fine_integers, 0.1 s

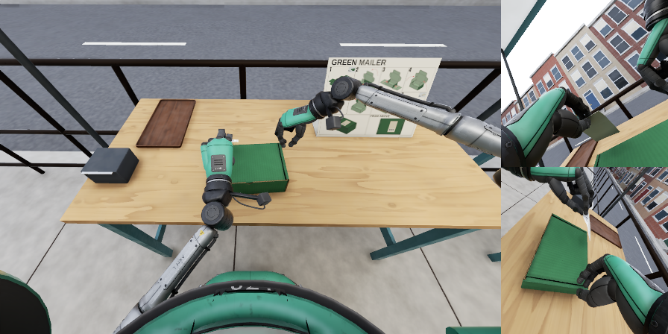R 524 -122 134, 0 0 -100, 29 96 0, 6, tips 15 36 125, 24 57 126, 6 57 125, -10 40 66, -21 39 60. L 474 67 185, 87 6 -49, -49 -3 -87, 0, tips 14 -43 123, 23 -53 125, 6 -55 124, -10 -43 56, -22 -42 51. Base. Head 0 49. Camera 113 0 552, 60 0 -80, 0 -100 0
52362,-12228,13355,4625,31049,37,649,1480,3559,12476,2417,5709,12593,606,5707,12530,-961,3982,6616,-2095,3916,5988,47397,6745,18463,-16178,15114,-8890,0,1450,-4254,12320,2305,-5331,12472,609,-5507,12414,-981,-4283,5560,-2193,-4173,5109,0,0,0,-17,8485

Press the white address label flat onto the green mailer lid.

52376,-12218,13351,4626,31052,47,611,1480,3571,12475,2418,5704,12593,604,5760,12463,-965,3972,6610,-2151,3958,5924,47401,1431,17826,-16172,15182,-8913,0,1494,-4866,12115,2220,-4920,12308,569,-5239,12303,-996,-4215,5591,-2158,-4177,5124,-1,0,-1,-26,8485
